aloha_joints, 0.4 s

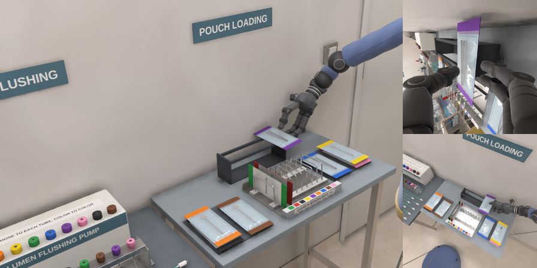R joints 86 74 -117 96 -22 35 -131, 718 -436 121, 24 76 -60, -19 -57 -80, 39, tips 0 -31 177, 15 30 178, -15 30 178. Torso joints 859. Base. Camera 21 936 859, 57 -69 -44, -79 -61 -6
[1.497, 1.294, -2.047, 1.674, -0.379, 0.613, -2.281, 0.26, 0.000, -0.031, 0.177, 0.015, 0.030, 0.178, -0.015, 0.030, 0.178, 0.859, 0.000, 0.000, 0.000]

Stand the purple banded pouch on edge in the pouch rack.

[1.294, 1.281, -2.000, 1.560, 0.013, 0.852, -2.162, 0.15, 0.000, -0.022, 0.177, 0.015, 0.022, 0.178, -0.015, 0.022, 0.178, 0.858, 0.000, 0.000, 0.000]
